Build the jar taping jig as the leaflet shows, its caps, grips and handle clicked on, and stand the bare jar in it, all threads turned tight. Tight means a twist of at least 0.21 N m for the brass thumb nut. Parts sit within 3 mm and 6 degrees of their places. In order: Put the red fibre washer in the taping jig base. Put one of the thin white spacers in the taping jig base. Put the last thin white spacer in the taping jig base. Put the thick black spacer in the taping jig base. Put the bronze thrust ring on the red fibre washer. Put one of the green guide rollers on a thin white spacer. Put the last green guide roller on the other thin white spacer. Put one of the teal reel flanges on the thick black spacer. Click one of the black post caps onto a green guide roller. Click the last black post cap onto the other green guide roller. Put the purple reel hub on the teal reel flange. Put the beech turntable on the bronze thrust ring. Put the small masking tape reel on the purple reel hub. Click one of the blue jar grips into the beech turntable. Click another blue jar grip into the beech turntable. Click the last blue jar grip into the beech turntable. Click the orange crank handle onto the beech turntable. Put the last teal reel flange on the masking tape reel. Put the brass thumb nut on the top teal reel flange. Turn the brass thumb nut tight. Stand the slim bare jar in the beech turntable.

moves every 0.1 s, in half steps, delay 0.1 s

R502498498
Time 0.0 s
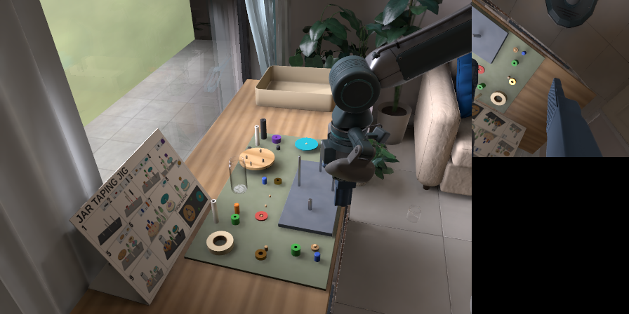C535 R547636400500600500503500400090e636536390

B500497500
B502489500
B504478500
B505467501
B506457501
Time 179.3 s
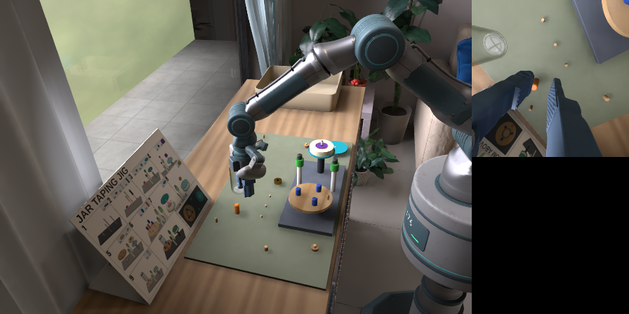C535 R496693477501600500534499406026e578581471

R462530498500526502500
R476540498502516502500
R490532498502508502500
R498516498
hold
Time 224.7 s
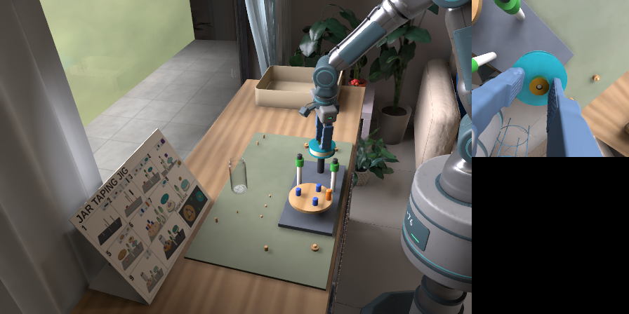C535 R561679526498599512474488596039e625551484

R486496488500390502500
R488496486502388502500
R492498485502388500500
R495498483500386500500
R499498480500386500500
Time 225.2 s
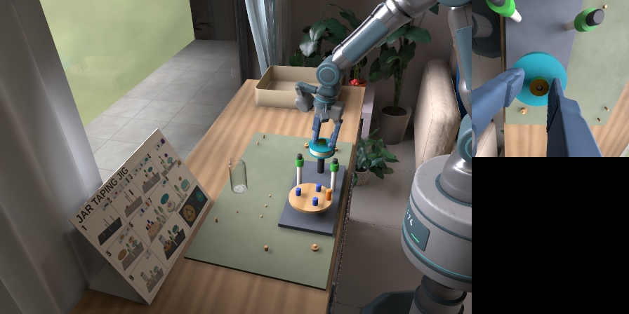C535 R558679523489599506407487536039e626550484

R503498480500386500500
R507496481500388500500
R509496481498388500500
R513498484498386500500
R516498486500386500500
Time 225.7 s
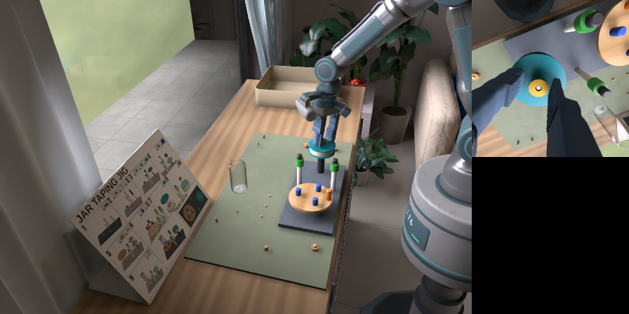C535 R559679518491599491431487429039e625551486

R518498489500388502500
R519498493500388500500
R519498497500388500500
R520498499500386500500
R520498503500386500500
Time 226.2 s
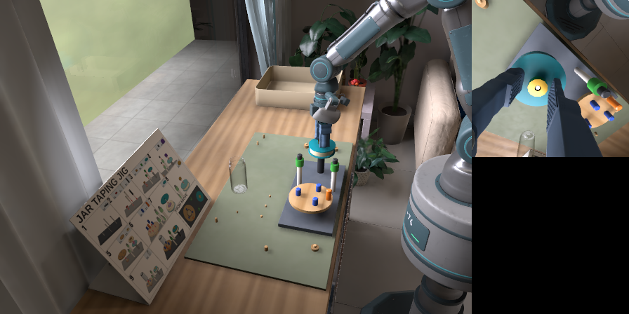C535 R564679517503599487528487405039e623552487

R517498509500388498500
R514498512500388498500
R512498514502388500500
R510496514502388500500
R506496515500388500500
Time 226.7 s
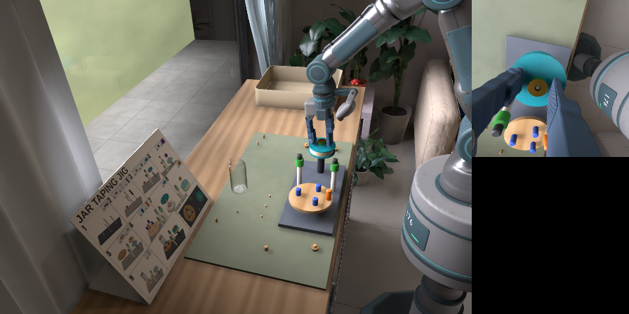C535 R567679521512599496597487478039e622553486

R501498516500388500500
R498498516502390500500
R496496512502406500500
R497496508502430500500
R496498501500460500500
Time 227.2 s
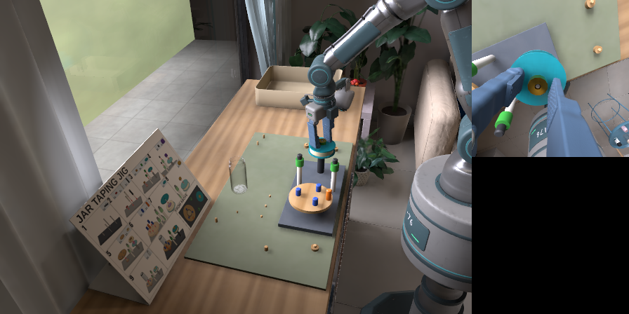C535 R566679525511599508577487563039e622552485

R495498495500486500476
hold
R501498496
hold
hold
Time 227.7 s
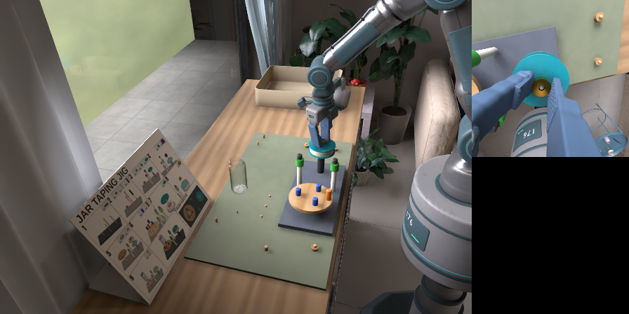C535 R565679524510599508573487567025e622552485

hold
R507496497500524500500
R509496493500552500500
R510496489500580500500
R510496487500602500500
R508496485500612500500
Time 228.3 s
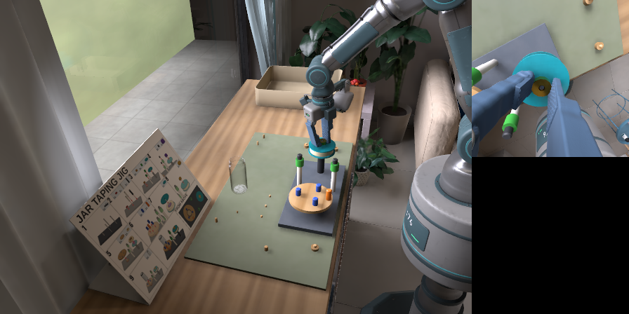C535 R565679523513599503595487530025e621553486

R504496485500614500500
R502496484500614500500
R500496486500616500500
R498496486500616500500
R496496487498614500500
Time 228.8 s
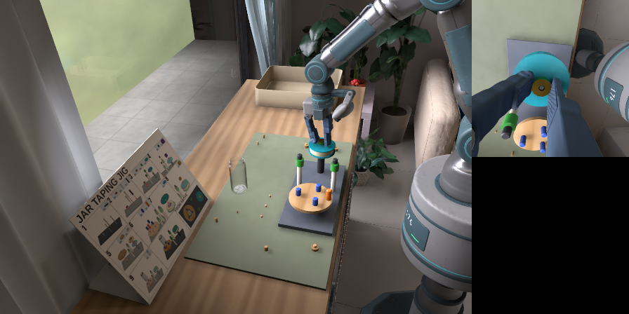C535 R565679519509599491572487432025e621553488

R493496491498614500500
R493498493500616500500
R491498494500616500500
R492498499500614500500
R492498501498614500500
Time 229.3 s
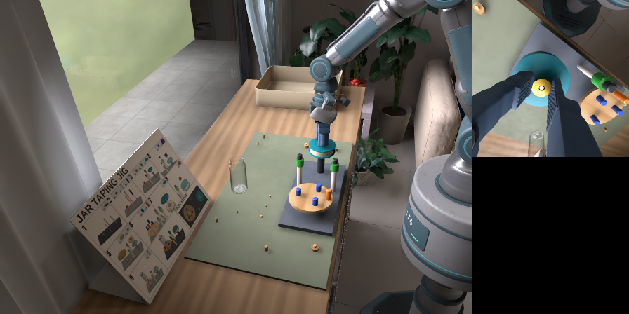C535 R561679518496599488477487404025e624552487

R493498503498616500500
R495498505500616500500
R497498508500614500500
R498498510500614502500
R500498510500614502500
